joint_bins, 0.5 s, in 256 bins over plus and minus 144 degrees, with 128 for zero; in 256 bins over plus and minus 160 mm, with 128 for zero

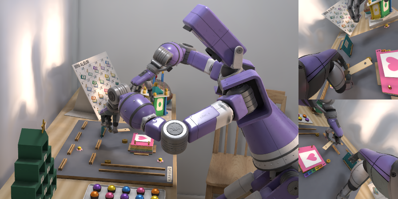R joints 135 54 -88 127 74 -71 52, 480 -104 174, 0 0 -100, 91 42 0, 96, tips 15 -13 123, 24 106 124, 7 106 125, -10 40 66. L joints 96 37 -52 92 78 -76 -13, 577 94 88, -3 -1 -100, -52 85 1, 8, tips 18 -32 106, 17 -65 108, 7 -45 62, -10 -43 56. Torso joints 329. Base. Camera 365 1854 763, 4 -96 -28, -100 -5 6

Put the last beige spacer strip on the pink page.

128 128 128 128 128 128 128 255 128 128 128 128 128 128 128 128 128 128 128 128 125 133 131 136 141 121 110 0 128 128 128 128 128 128 128 128 128 128 128 128 128 128 128 128
